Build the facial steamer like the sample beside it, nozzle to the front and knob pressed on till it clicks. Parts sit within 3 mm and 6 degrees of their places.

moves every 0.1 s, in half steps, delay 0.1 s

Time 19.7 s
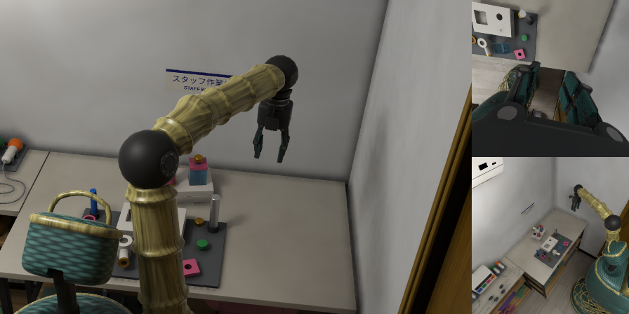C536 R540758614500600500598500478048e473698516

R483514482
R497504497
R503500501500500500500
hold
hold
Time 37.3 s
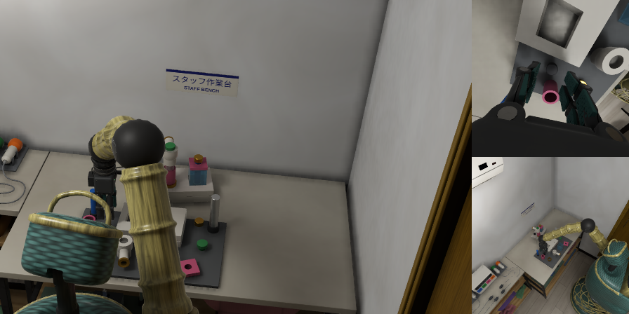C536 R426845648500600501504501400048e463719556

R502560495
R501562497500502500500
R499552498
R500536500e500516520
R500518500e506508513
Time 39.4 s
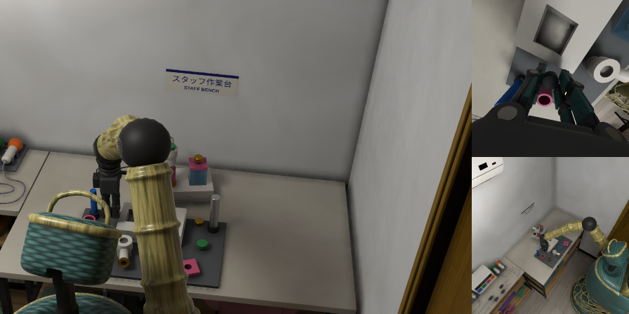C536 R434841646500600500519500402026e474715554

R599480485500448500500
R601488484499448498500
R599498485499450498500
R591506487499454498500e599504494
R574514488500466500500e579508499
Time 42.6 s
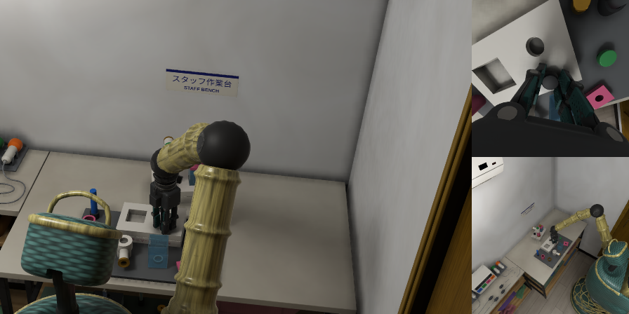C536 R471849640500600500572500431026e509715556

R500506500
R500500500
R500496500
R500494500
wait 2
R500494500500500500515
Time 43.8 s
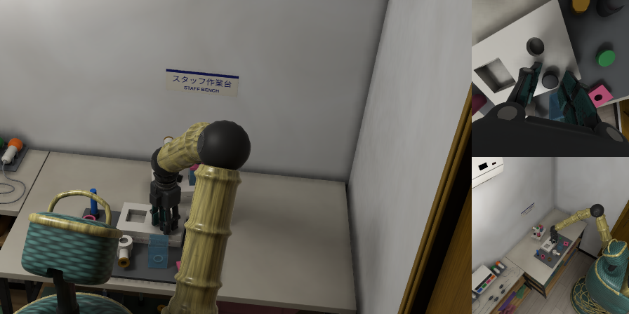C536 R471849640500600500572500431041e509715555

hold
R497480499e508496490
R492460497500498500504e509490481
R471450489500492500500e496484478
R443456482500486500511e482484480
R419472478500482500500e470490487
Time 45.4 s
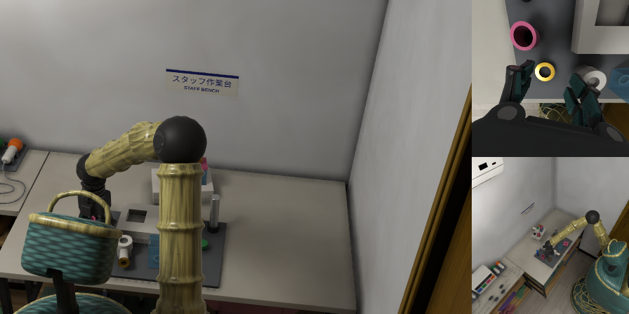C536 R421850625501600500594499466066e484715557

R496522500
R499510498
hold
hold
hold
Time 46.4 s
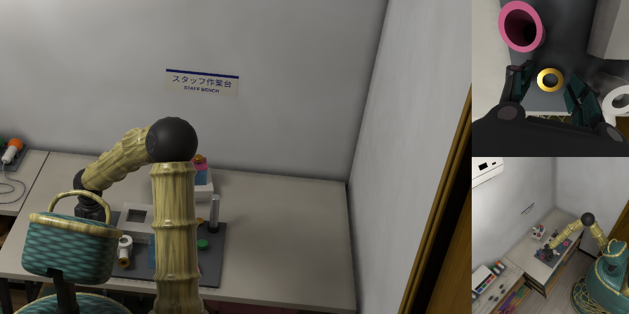C536 R419862625501600500595499468066e480720563

hold
hold
R500500500500500500473
hold
hold
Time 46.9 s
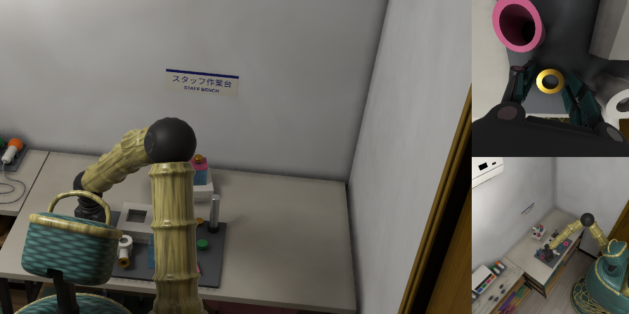C536 R419863625501600500595499468045e480721564

R500500500
hold
R500498500500500500493
hold
hold
hold
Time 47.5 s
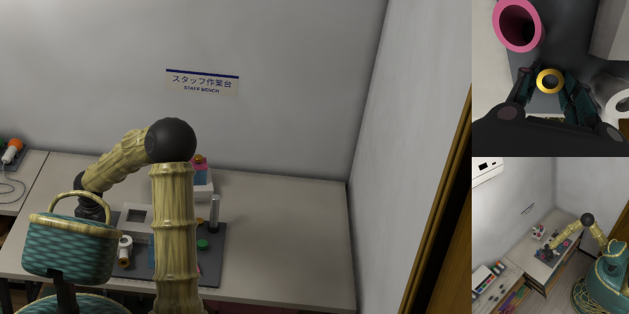C536 R419863625501600500595499468044e480721564

R500480500
R503456503
R517432508
R532422516500500500504
R550426528e561482479
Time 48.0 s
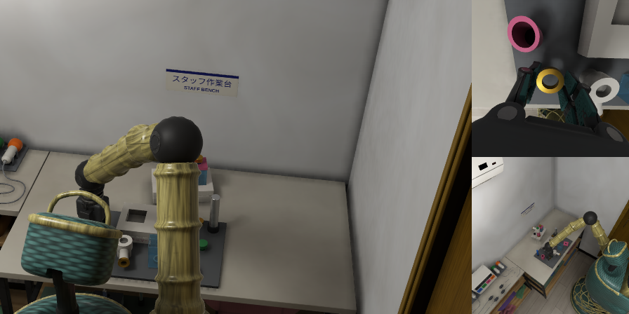C536 R422852626501600500595500468044e483718560

R563440537e566490490
R576458544e563498497
R582472548e560504501
R584484549e556508507
R584492549e553512511
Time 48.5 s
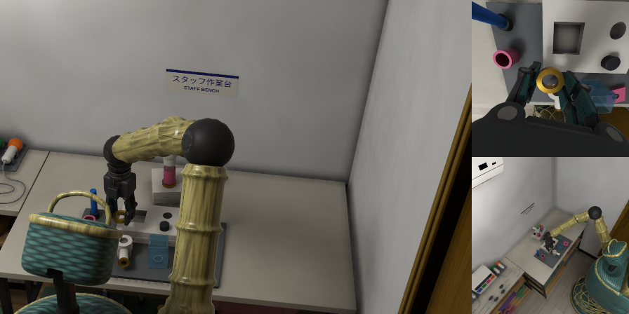C536 R441839638500600500595500468044e501715557

R584500549
R584508549
R578514545
R570520542
R557524533e531522519
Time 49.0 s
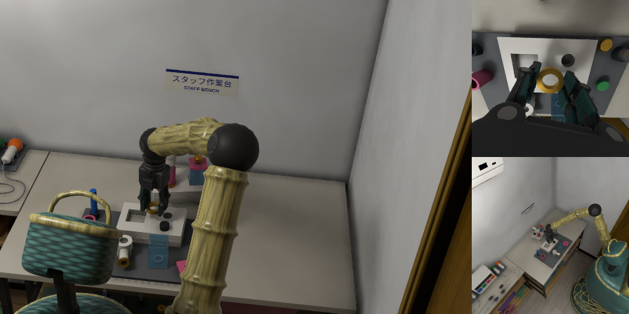C536 R464840651500600500595500468044e515720561

R541524523e525520517
R524522513
R509516505
R501508502
hold
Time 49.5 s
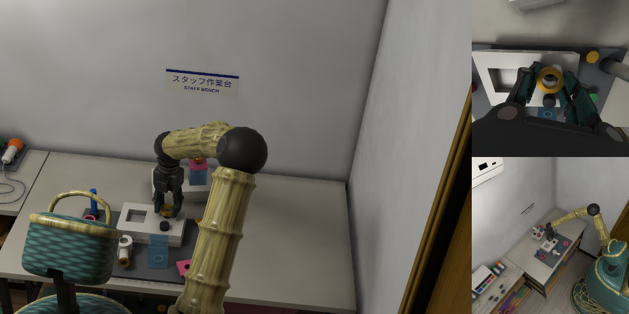C536 R472846655501600500595499468044e520725565

hold
hold
R499510498
R499520498
R498520501
R498512501
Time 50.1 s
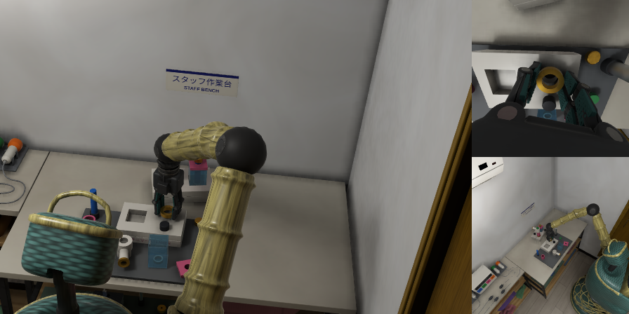C536 R472848655501600500595499468044e519725566

hold
R499500498
hold
hold
R500500500500500500516
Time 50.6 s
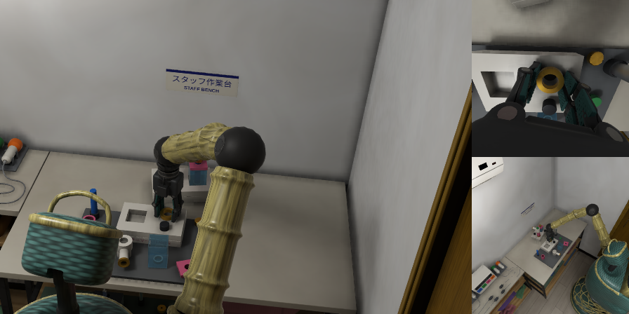C536 R472850655501600500595499468044e519726567

hold
hold
hold
hold
hold
R499478498
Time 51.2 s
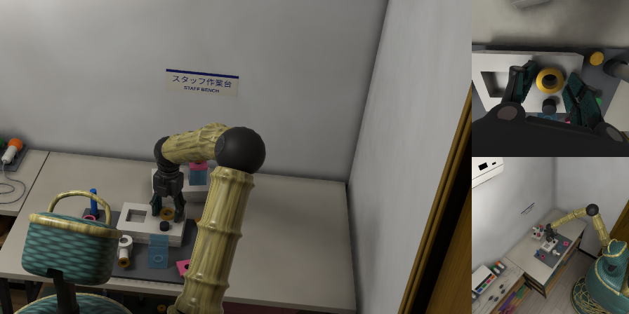C536 R472850655501600500595499468060e519726567

R498456492500498500505
R496442467500490500500
R494446439500480500512e530466446
R495456417500474500500e540466438
R492470402500472500500e538468434
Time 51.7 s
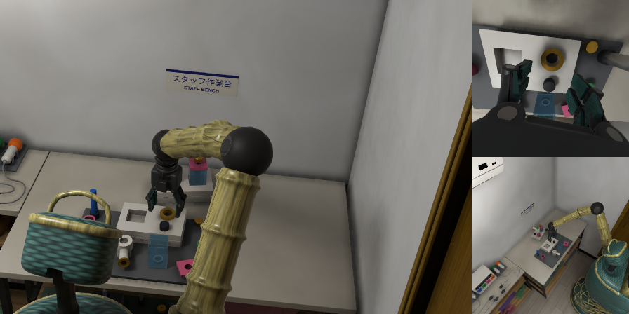C536 R471838646501600501598500478072e523720558

R491482399500472500500e535472438
R492490402497474499500e534478445
R493500417497480499500e525484458
R494508434498488501500
R496512458498494501500
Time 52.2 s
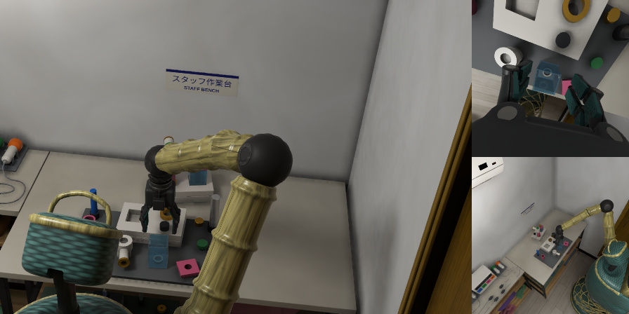C536 R469835621501600501600499500072e531713542

R499512478
R499510494
hold
hold
hold
R498516501
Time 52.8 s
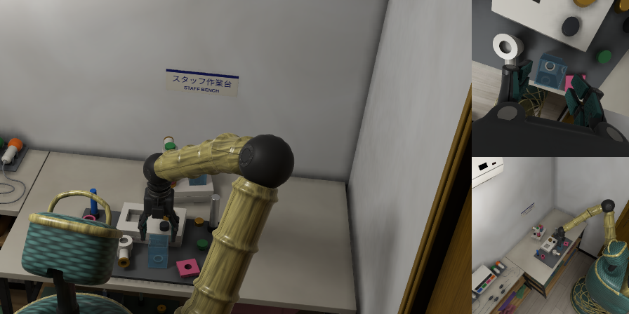C536 R469837617500600500600500502072e532712540

R498532501
R498544501
R500546500e490512527
R499538498e493510523
R499526498e494506516
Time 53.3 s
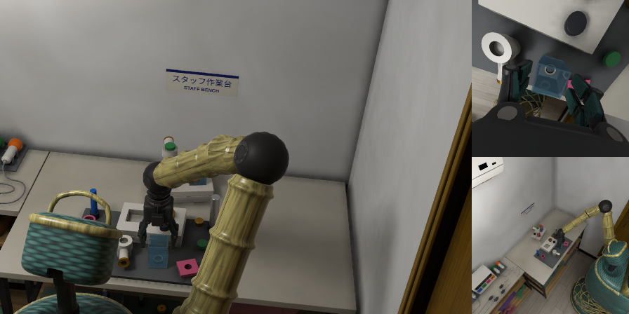C536 R469846617501600500600499502072e530714545

R500512500
hold
hold
R499498498500500500479
hold
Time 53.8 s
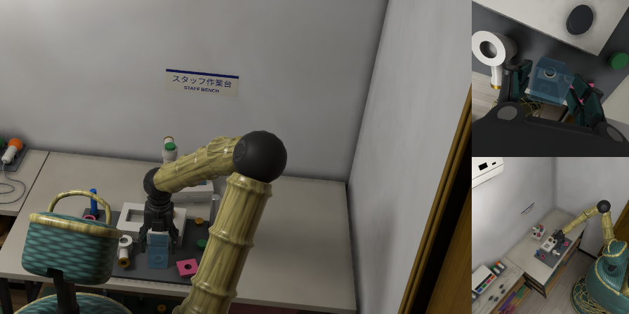C536 R469850617500600500600500502072e529715547

hold
hold
hold
R500500500500500500494
hold
hold
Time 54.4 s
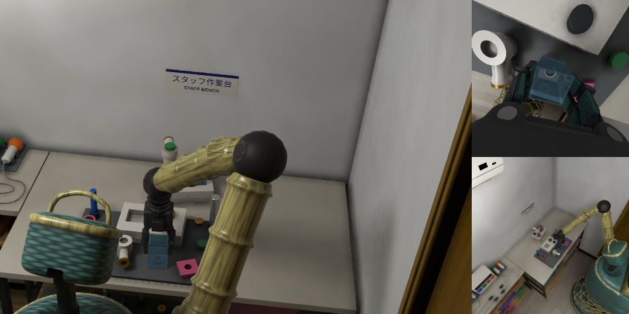C536 R469850617500600500600500502055e529715547

R498478501
R497454503
R491428513500502500500
R482416528500504500500e503490479
R470422549499506498500e487498501
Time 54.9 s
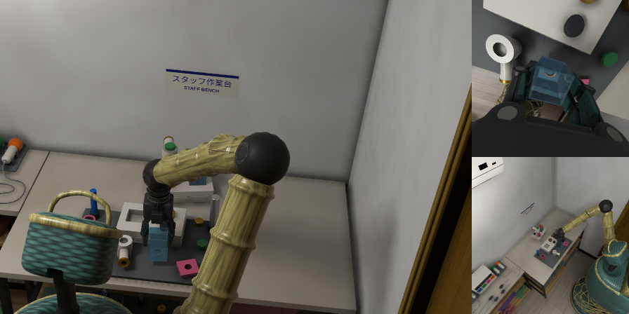C536 R468838619500600500600500501055e530712542

R460440567500506500500
R454466581500504500500
R450486587500504500500
R451504584502504499500
R454516576503504501500e453530561
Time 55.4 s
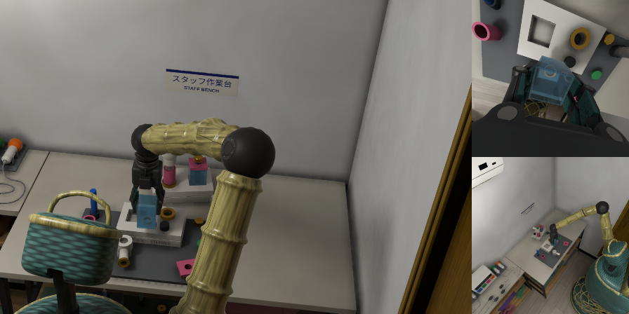C536 R457827637501600499600499497055e521715551

R462522561503504501500e466530555
R473526547e473526541
R484522527
R492516512
R498506505
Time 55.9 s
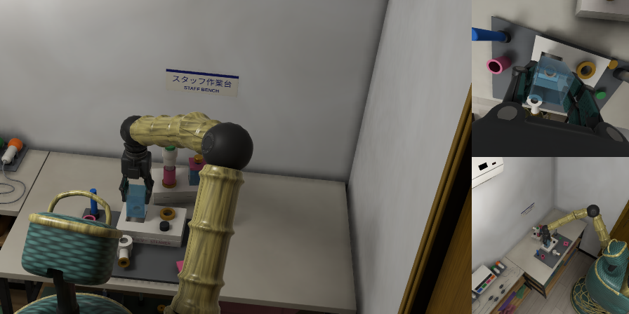C536 R448833652501600500600499494055e511722564

hold
hold
hold
R499510498
R497522499
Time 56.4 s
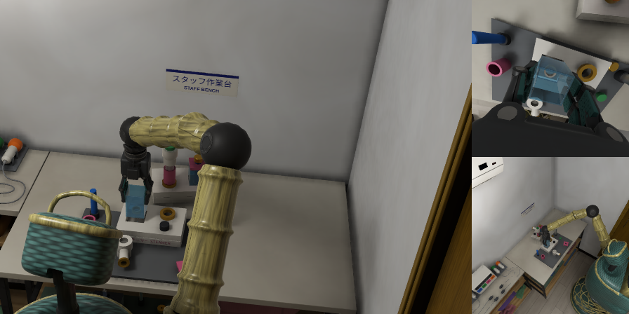C536 R448834652501600500600499494055e511722565

R497522499
R499514498498502501500
R500518500
R500526500500500500500
R500524500
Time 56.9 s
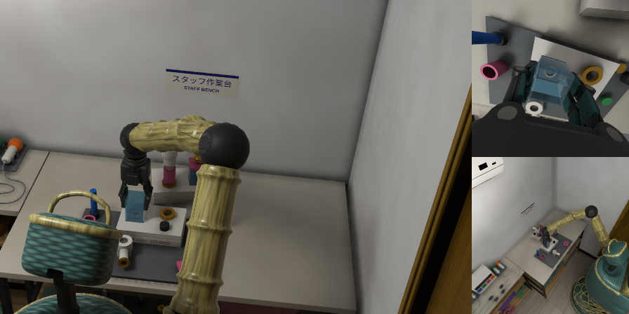C536 R448841652500600500600500493055e509724567

R499514498
R501506497
hold
hold
hold
R498500501500500500513
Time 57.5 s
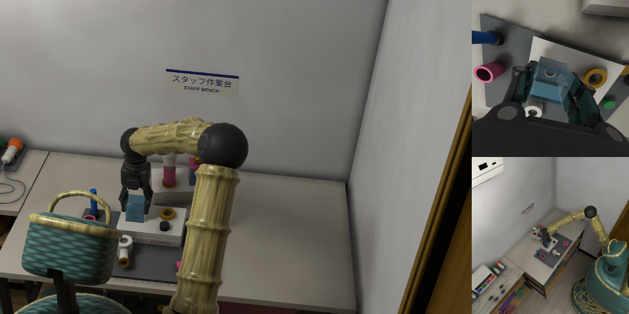C536 R448843652500600500600500493055e509725568

hold
hold
hold
hold
hold
R500480500
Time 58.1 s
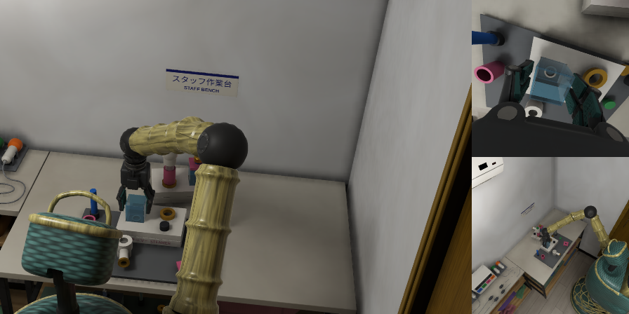C536 R448843652500600500600500493068e509725568

R499460498
R497450499e509488485
R490454502500500500488e504492489
R466462511e480496500
R438468518500500500473e457502511
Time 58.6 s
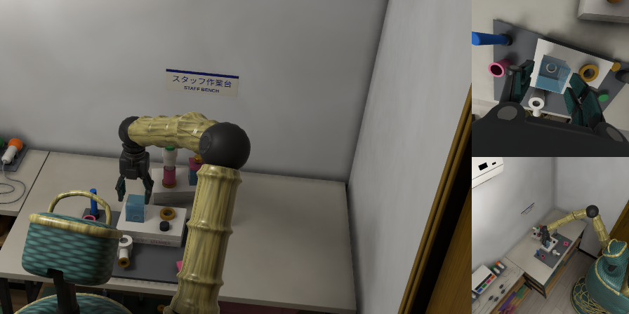C536 R446832653500600500600500493059e510722565

R415476522e441510521
R408484525500500500493
R412492525
R420500522
R435506517
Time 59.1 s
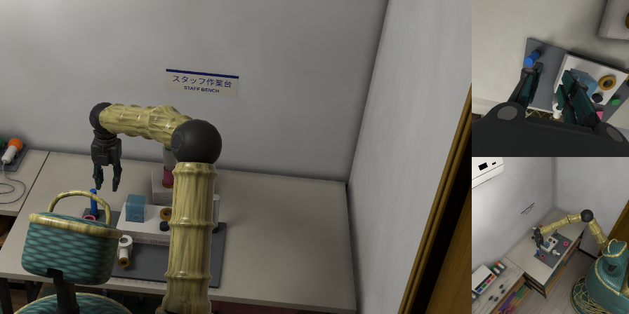C536 R424827659501600500600499493037e494725570

R451510514
R469512510e481516516
R485510505
R496506500
hold
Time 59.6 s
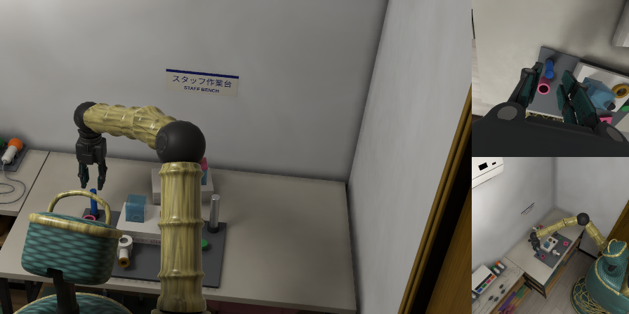C536 R414830662500600500600500493037e485730575

hold
hold
R498514501
R496530502
R498544501
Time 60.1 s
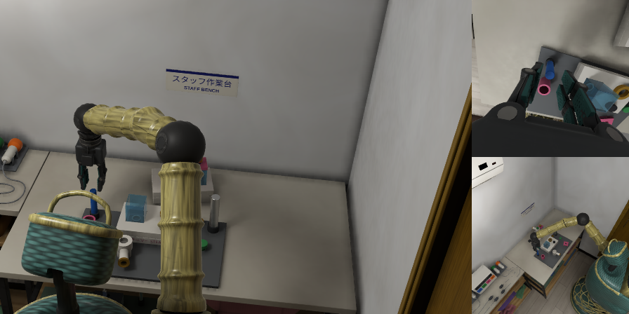C536 R413833662500600500600500493037e484731576

R500544500
R500536500502500499500
R499524498
R499512498
hold
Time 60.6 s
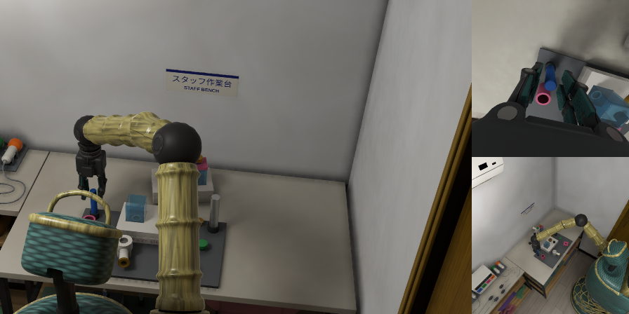C536 R413842662501600500600499493037e483733578

R500500500
R500500500500500500472
hold
hold
hold
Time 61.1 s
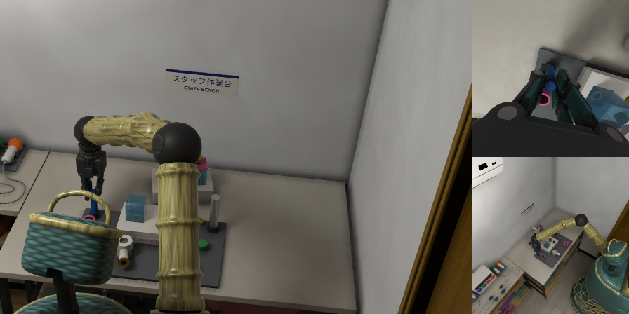C536 R413842662501600501600499493016e483733578

hold
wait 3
R497480499
R500458500e509490491
R509442496e519482484
R523436494
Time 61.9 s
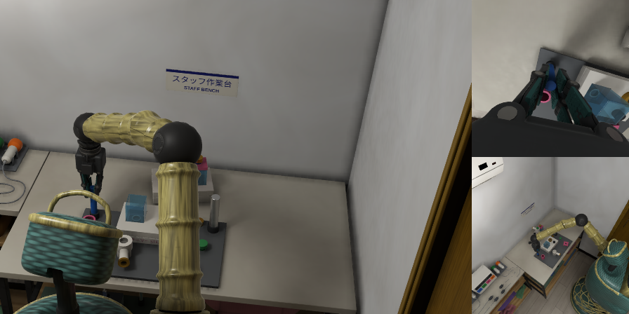C536 R413838662501600501600499493016e483732577

R543428489
R560424483
R572426480
R578432477e567468460
R579440477
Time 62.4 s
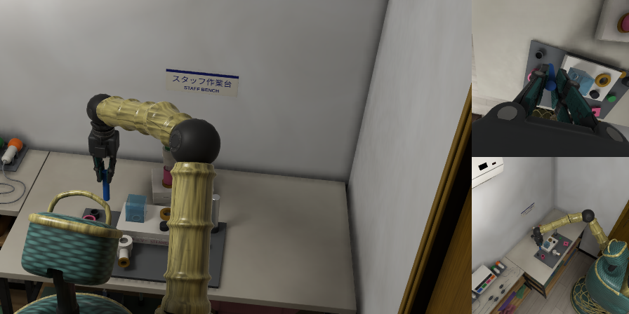C536 R426818659500600501600500493016e495722567

R579450479
R570470481
R557492485
R535526490
R516550497e513512514
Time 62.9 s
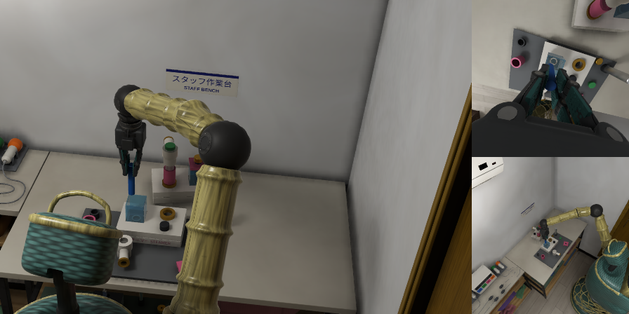C536 R447808653500600501600500493016e512716557

R502562499
R500558500
R499540498500500500500
R499524498
hold
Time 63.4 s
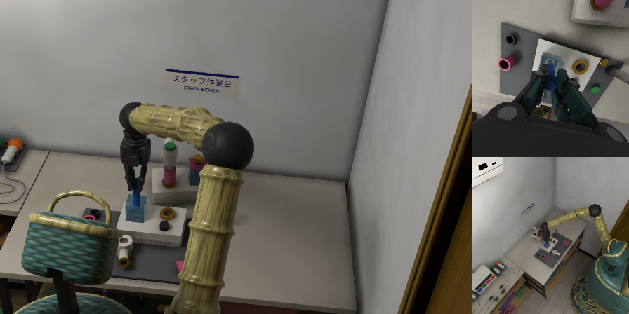C536 R448822652501600500600499493016e512719561

R500502500
hold
hold
R497520499502500499500
R497538499
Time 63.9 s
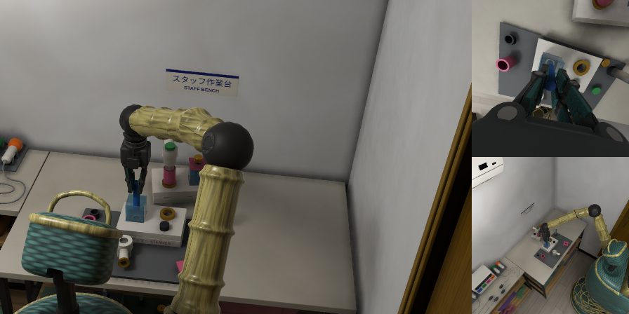C536 R448824652501600500600499493016e512720561

R497540499502500499500
R499530498
R499522498e506508508
R500516500
R501514502
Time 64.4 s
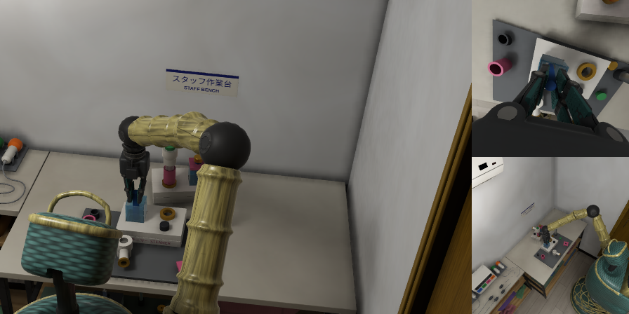C536 R448833652501600502600499493016e511722564

R500512500
R500508500
R500506500
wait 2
R500506500500500500516
hold
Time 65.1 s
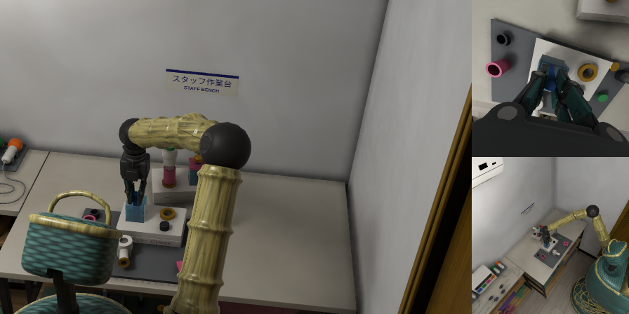C536 R448834652501600502600499493016e511722564

hold
hold
hold
hold
R498480501
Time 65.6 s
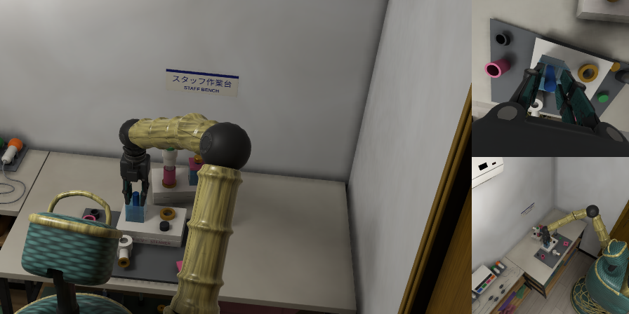C536 R448835652501600501600499493032e511722565

R500460500
R504448494
R512452488500498500506
R531472468500494500500
R552492450500488500517e559484460
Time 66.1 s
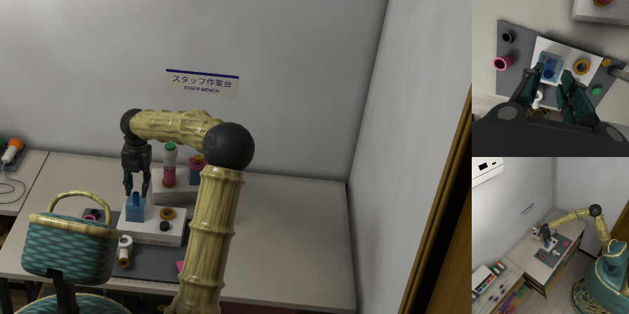C536 R450824650501600502600499495038e512719560

R564508438500484500500e572490460
R566522434498482501515e572494460
R565532435497482499500e568498462
R565536435497482499513e567502465
R566540437497482499500e566504465
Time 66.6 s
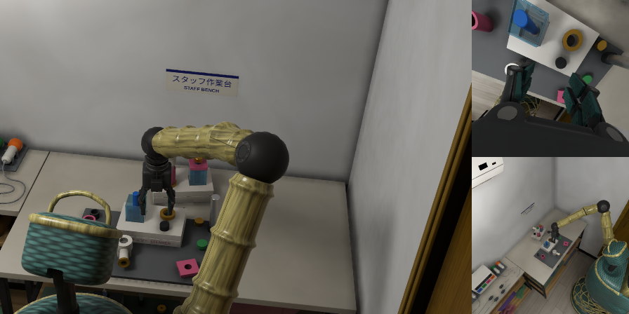C536 R469830631500600501599499512075e534716546

R562542438499482498500e562508467
R560546439499484498500
R557550443498484501500
R555554448497484499500
R547554454497484499500
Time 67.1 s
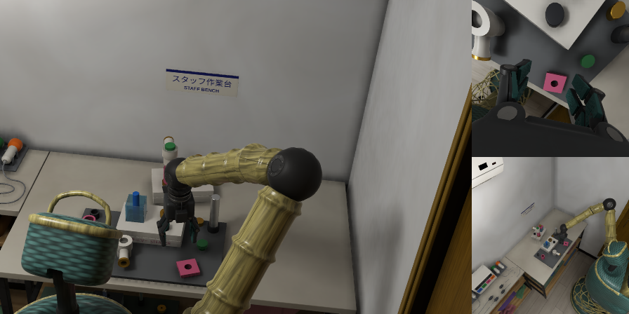C536 R484842616500600501596500527076e548719539

R532548465
R522540477e515510504
R512530488e508508507
R505520496
R499508498
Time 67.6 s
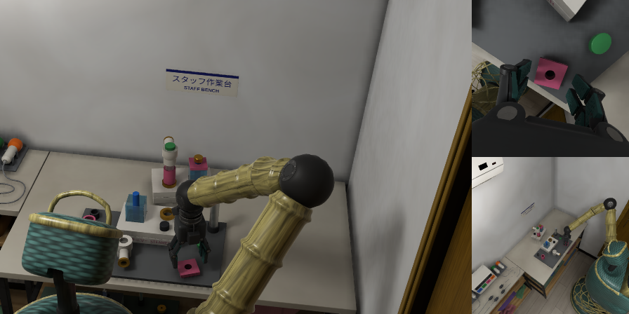C536 R492854609500600500595500532076e555722538

hold
hold
hold
R498518501
R498536501502500499500
R500540500
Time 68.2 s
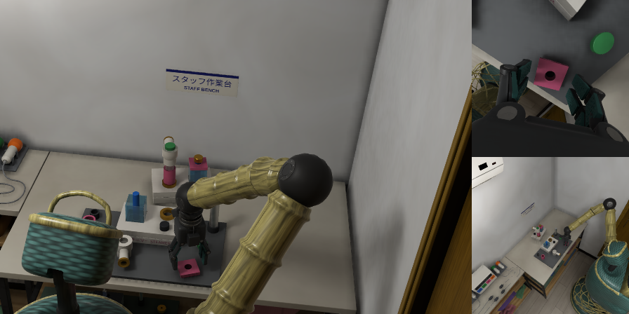C536 R491856609500600500595500532075e553722540

R500530500
R500516500
hold
hold
R499498498500500500474
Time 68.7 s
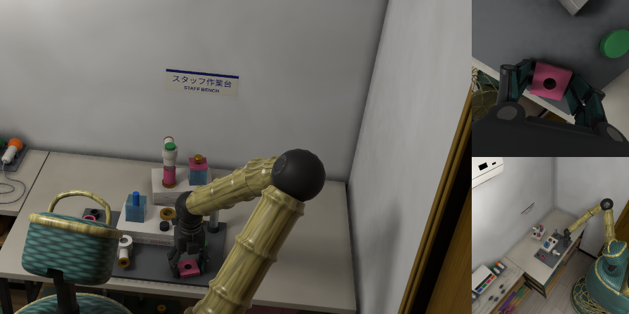C536 R492863609501600500595499532076e551723544

hold
hold
hold
hold
hold
R497478503500500500490e511500491
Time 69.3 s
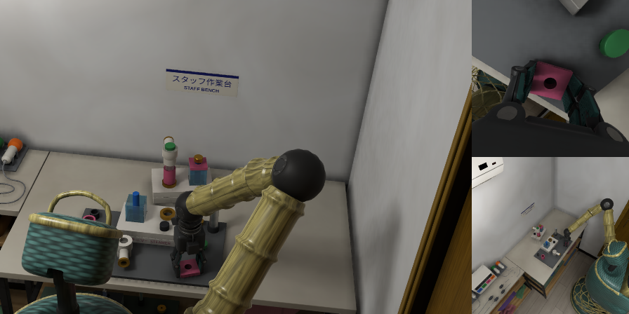C536 R492862609501600500595499532057e551723544

R491456509500496500500e516498482
R475438522500478500500e514502491
R459430539500458500500e511510506
R448430550500450500500e505516520
R446434554500448500500e496518530
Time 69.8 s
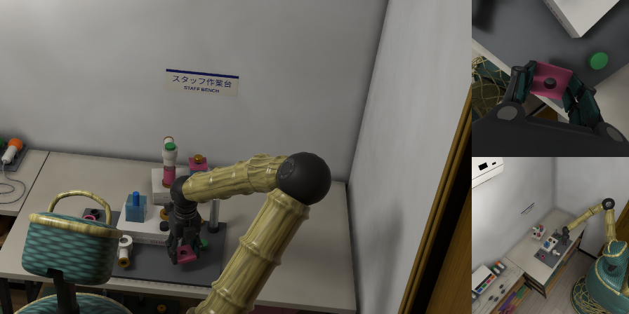C536 R486850614501600500588499547057e554723542

R443438557500448500500e489518538
R441440558500446500500e483520543
R439444559500446500500e477520546
R437446560501448502500
R436450562501448502500
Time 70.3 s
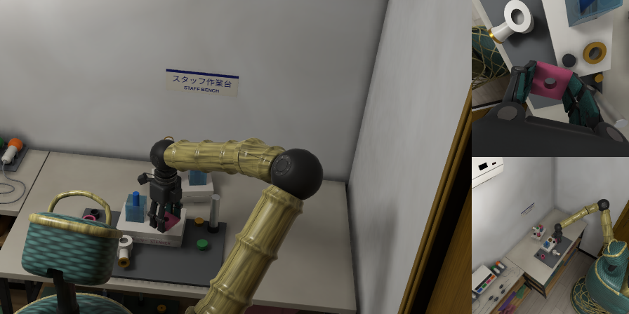C536 R469831631501600500550499586057e548729555

R434454563500448500500
R436462562500450500500
R439470559500456500500e458526552
R450486549501474502500
R462502537503492501500
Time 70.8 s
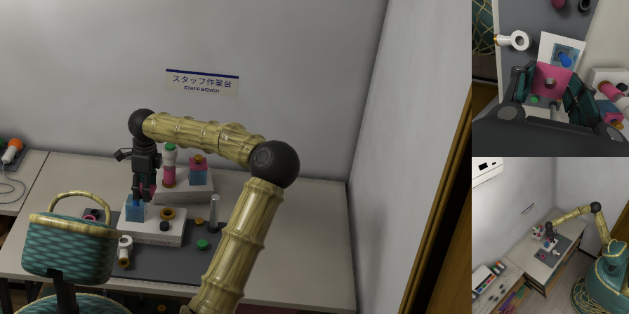C536 R452821648501600499508501600057e536735569

R477512522
R489514509
R498510501500500500500
hold
hold
